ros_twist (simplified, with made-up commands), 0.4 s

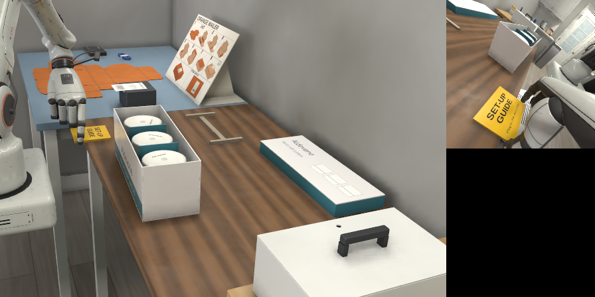R 304 413 20, -1 0 -100, -1 -100 0, 73, tips 22 1 177, 21 127 178, 9 63 93, -14 60 83, -30 58 75. Base. Camera 116 -1153 655, 37 84 -41, 92 -38 5

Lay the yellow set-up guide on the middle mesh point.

twist: {linear: {x: -0.002, y: -0.001, z: 0.001}, angular: {x: 0.00, y: 0.00, z: 0.02}}
gripper: {position: 0.077}
thumb: {thumb_x: -0.001, thumb_y: -0.023, thumb_z: -0.001}
index: {index_x: -0.001, index_y: 0.021, index_z: -0.001}
middle: {middle_x: 0.000, middle_y: 0.000, middle_z: 0.000}
ring: {ring_x: 0.000, ring_y: 0.000, ring_z: 0.000}
little: {little_x: 0.000, little_y: 0.000, little_z: 0.000}
cmd_vel: {linear: {x: 0.000, y: 0.000}, angular: {z: 0.000}}
